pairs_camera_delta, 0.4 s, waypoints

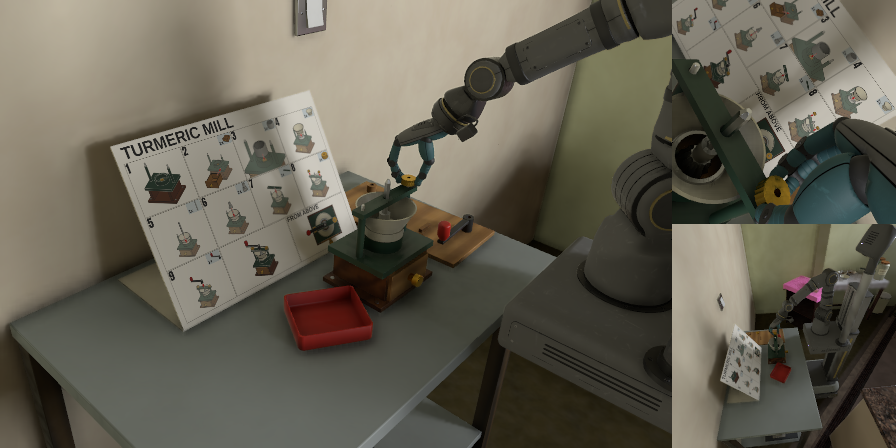R 126 -79 1064, -4 87 49, -92 -22 31, 18, tips 12 24 104, 17 55 105, 3 53 105. Base. Camera 640, 5 -86 -50

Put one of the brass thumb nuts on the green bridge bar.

position x=+0 y=+0 z=+0 rotation rx=-1.6 ry=+30.0 rz=+17.4 grip=-15 thumb thumb_x=+2 thumb_y=+18 thumb_z=-6 index index_x=+0 index_y=-13 index_z=-4 middle middle_x=+1 middle_y=-7 middle_z=-3 | base forward=+0 left=+0 turn_left=+0.0
